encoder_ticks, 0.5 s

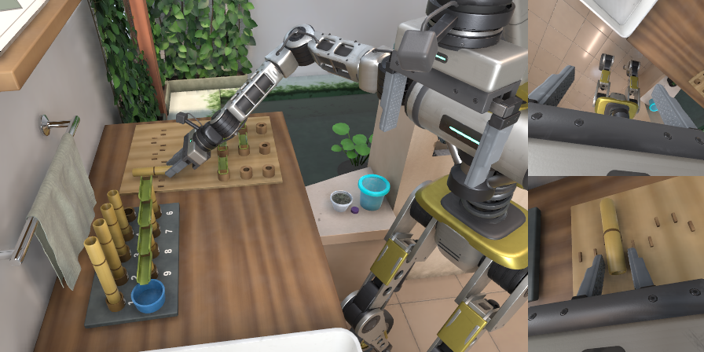R joints 81 85 -113 90 -154 27 82, 480 -584 26, 69 -34 -64, -45 -89 0, 34. L joints 160 12 -133 67 -23 105 -143, 389 109 480, 0 0 -100, 0 -100 0, 110. Torso joints 392. Base. Camera 737 333 748, -40 -66 -64, -85 53 -2
2973,3017,765,3076,298,2358,2982,34,3864,2180,532,2816,1782,3242,422,110,392,0,0,2048

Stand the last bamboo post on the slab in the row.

3001,3043,784,3103,366,2383,2893,10,3865,2181,532,2817,1782,3242,423,110,392,0,0,2048
